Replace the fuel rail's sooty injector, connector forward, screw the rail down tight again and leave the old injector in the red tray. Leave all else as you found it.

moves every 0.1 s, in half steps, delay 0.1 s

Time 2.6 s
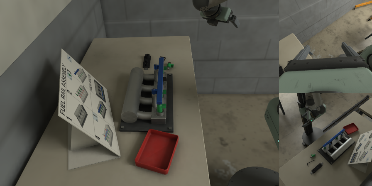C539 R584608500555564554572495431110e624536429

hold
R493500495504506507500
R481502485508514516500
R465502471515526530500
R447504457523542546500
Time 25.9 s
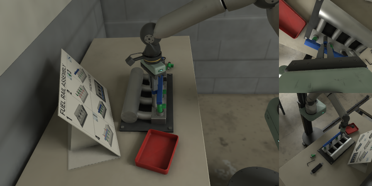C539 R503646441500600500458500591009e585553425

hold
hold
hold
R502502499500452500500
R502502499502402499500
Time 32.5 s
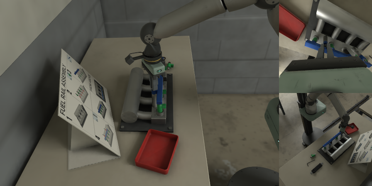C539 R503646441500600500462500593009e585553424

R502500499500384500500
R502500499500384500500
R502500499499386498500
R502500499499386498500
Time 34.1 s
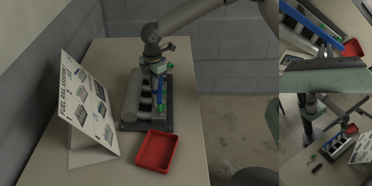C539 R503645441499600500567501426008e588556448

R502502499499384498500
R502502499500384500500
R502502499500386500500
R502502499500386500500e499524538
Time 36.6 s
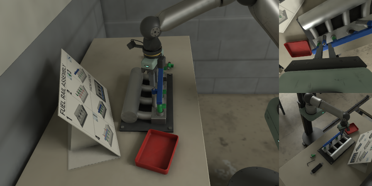C539 R503640442500600500548500588018e589565465

R501478520499602498500
R503480523499602498500
R503482528500602500500
R503486528502602499500e507486483
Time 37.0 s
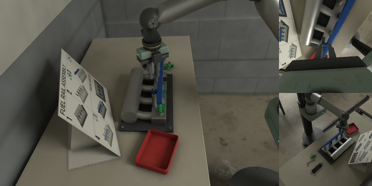C539 R504634448501600500598499519018e592558458

R503488528502600499500e504490487
R504490530502600499500
R504490530500602500500
R504494530500602500500
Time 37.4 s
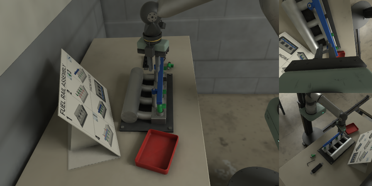C539 R505632453501600500588499453018e593556455

R505494531502602499500
R505494531502602499500
R503496532502602499500
R503498532502602499500
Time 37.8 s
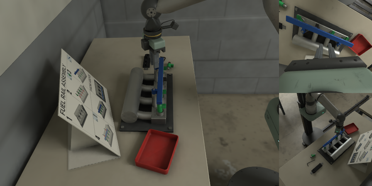C539 R505631460501600500528499404018e593554451

R504500530500600500500e497500495
R504500530500600500500e499500498
R503500532502602499500
R502502530502602499500
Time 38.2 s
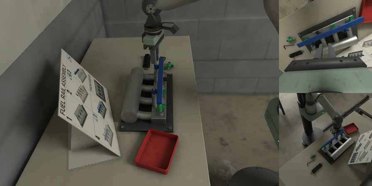C539 R506630467501600499452500412018e592554450

R505504531502602499500
R505504531501602502500
R502508530501602502500
R505508531502600499500
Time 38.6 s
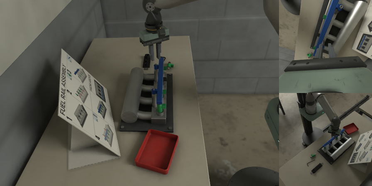C539 R507631474501600499404500472018e591554447

R504510530502600499500
R503514528501602502500e491506500
R502516526501602502500
R504518525500602500500
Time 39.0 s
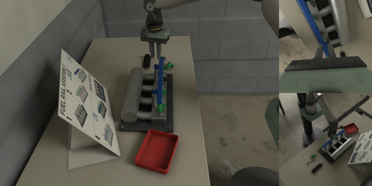C539 R507634481500600500412501548018e588555446

R501520520500600500500
R500524518503598501500
R502528513503584501500
R501528506500566500500
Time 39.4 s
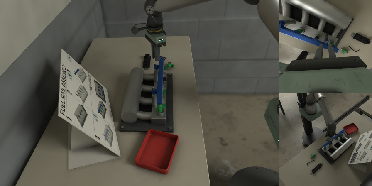C539 R508639485500600500469500595018e585557444

R500522504500540500500
R501516502500518500500
R502508499500506500500
R500502500500502500500
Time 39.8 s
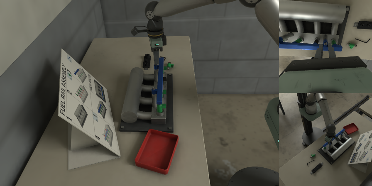C539 R508643486500600500495500600018e583558443

hold
hold
R498506501
R497512499
R496516500
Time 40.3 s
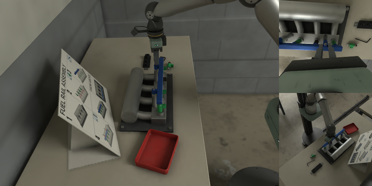C539 R508644486500600500496500600018e583558443

R497514499500500500482
hold
R500502500
hold
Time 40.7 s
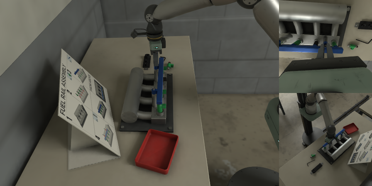C539 R507646486500600500496500600008e582559443

hold
hold
R500502500500450500500e508498516
R500502500500400500500
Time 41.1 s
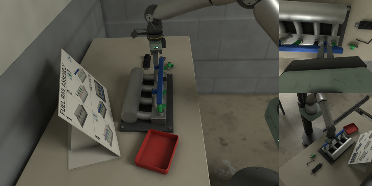C539 R507646486500600500496500600008e582559443

R500502500500384500500
R500502500500384500500
R500502500500384500500
R500502500500384500500
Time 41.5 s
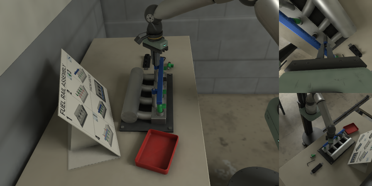C539 R507646486500600500424500565008e584559448

R500502500499384498500e514504531
R500502500499384498500
R502502499500384500500
R502502499500384500500
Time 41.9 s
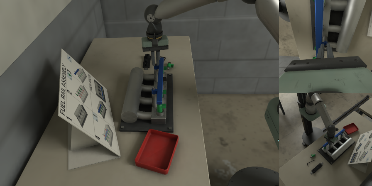C539 R507646486500600500402500482008e587559454

R502502499499384498500
R502502499499384498500e512512532
R502502499499386498500
R502502499499386498500
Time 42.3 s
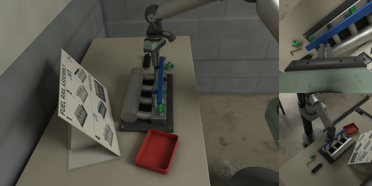C539 R507646486500600500453500412008e590561460

R503502501500384500500
R503502501500384500500
R503502501502384499500e509514531
R503502501502384499500
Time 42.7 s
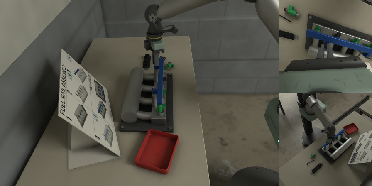C539 R507646486499600500539500408008e592563466

R503502501499386498500
R503502501499386498500
R501502502500384500500
R501502502500384500500e510522533
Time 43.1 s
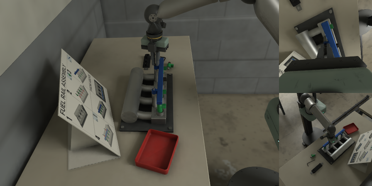C539 R507646485500600500596500472008e594566472

R501502502500384500500
R501502502500392500510
R501502502500434500508
R501502502500478500500
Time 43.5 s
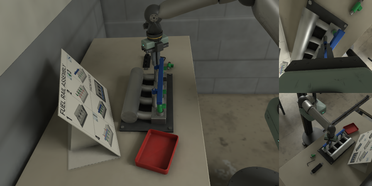C539 R507646486500600500583500555012e596570478

hold
R500500500500508500500
R500500500500550500500
R499500498500594500500
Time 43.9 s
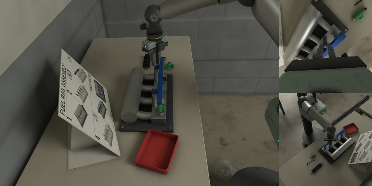C539 R507646486500600500579500561016e596571479

R499500498500612500500e495482476
R500500500500616500500
R500500500500616500500
R500498500500616500500
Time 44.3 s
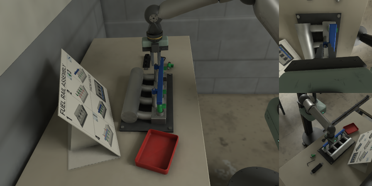C539 R507646486500600500597500475016e594566471

R500498500500616500500e492486475
R500500500500616500500
R500500500500614500500
R500500500500614500500
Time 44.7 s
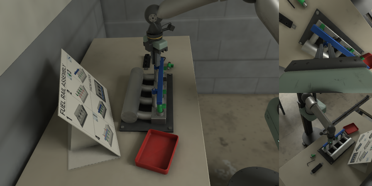C539 R507646486500600500551500414016e592563467

R500500500500616500500
R500500500500616500500e491492478
R500500500500614500500
R501500502500614500500
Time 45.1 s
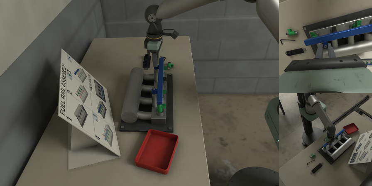C539 R507646486500600500465500406016e590561461

R500500500500614500500
R500500500500616500500
R500500500500616500500
R499500498500616500500e490498480
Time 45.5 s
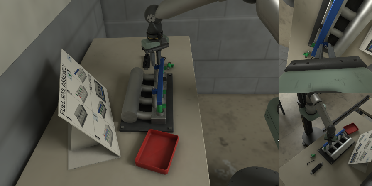C539 R507646486500600500405500468016e587559455

R500500500500616500500
R501500502500616500500
R499498498501614502500
R499500498501616502500
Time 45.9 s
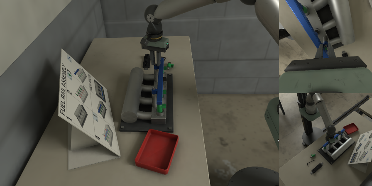C539 R507646486500600500415500553016e585559450

R500500500500616500500
R501502502500608500484
R500500500500566500500
R500500500
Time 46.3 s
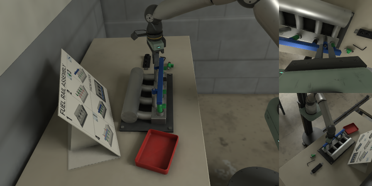C539 R507646486500600500487500599011e582559444

R500500500500502500500
hold
hold
R500500500500450500500e509498518
R500500500500400500500
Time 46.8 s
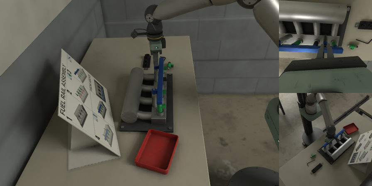C539 R507646486500600500496500600008e582559443

R500500500500384500500
R500500500500384500500
R500500500500386500500
R500500500499386498500
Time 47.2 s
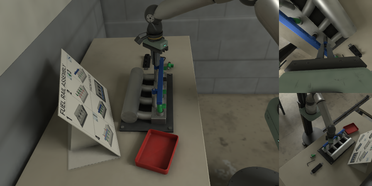C539 R507646486500600501424500565008e585559448

R500500500499386498500e514506531
R500500500500384500500
R502500499498384501500
R502500499499384498500
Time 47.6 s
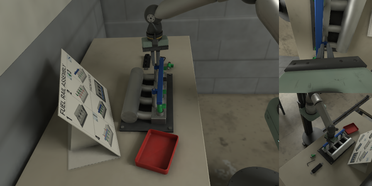C539 R507646486500600501402500482008e587559454

R502500499499384498500
R502500499500386500500
R502500499500384500500e513508529
R502500499499384498500
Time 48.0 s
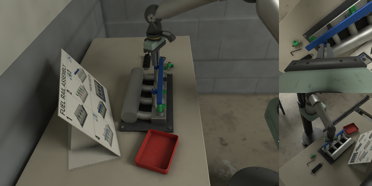C539 R507646486499600500452500412008e590561460

R503500501499386498500
R503500501500386500500
R503500501500384500500e513514529
R503500501502384499500
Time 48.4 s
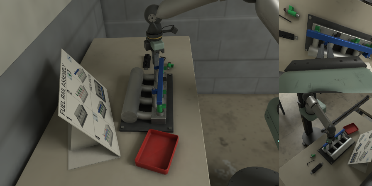C539 R507646486500600500538500408008e592563466

R503500501502386499500
R501500502500384500500
R501500502500384500500e510520533
R501500502500386500500
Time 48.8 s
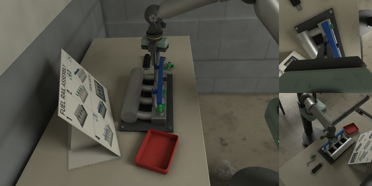C539 R507646485500600500596500472008e594566472

R501500502500384500500
R501498502500392500510
R501498502500434500508
R500500500500478500500
